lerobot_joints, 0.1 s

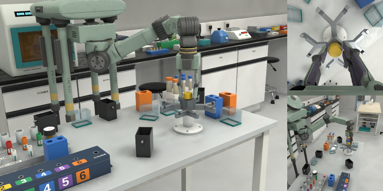R joints -49 116 93 79 64 92 -161, 792 70 952, 0 0 -100, 75 66 0, 41. Torso joints 592. Base. Camera 1659 -730 1302, -79 54 -29, 58 82 -4
{"j1.pos": -49.0, "j2.pos": 116.1, "j3.pos": 92.7, "j4.pos": 79.0, "j5.pos": 63.8, "j6.pos": 92.3, "j7.pos": -161.3, "grip.pos": 34, "t1.pos": 591.9, "forward.pos": 0.0, "left.pos": 0.0, "turn_left.pos": 0.0}

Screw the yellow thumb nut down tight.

{"j1.pos": -49.0, "j2.pos": 116.1, "j3.pos": 92.7, "j4.pos": 79.0, "j5.pos": 63.8, "j6.pos": 92.3, "j7.pos": -161.2, "grip.pos": 1, "t1.pos": 591.9, "forward.pos": 0.0, "left.pos": 0.0, "turn_left.pos": 0.0}
